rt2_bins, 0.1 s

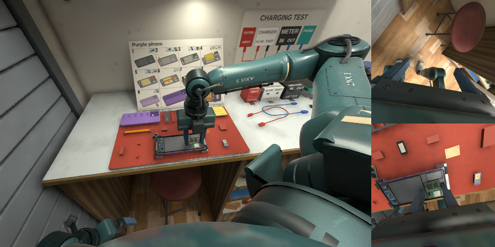R 357 -280 904, 0 1 -100, -48 -88 0, 43. L 325 54 689, 10 -38 -92, 4 -92 38, 110. Base. Head -37 42. Camera 97 -50 1290, 60 -45 -67, -60 -80 0

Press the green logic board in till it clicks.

0 128 128 130 128 128 129 156 128 128 128 128 128 128 0 128 128 128 128 128
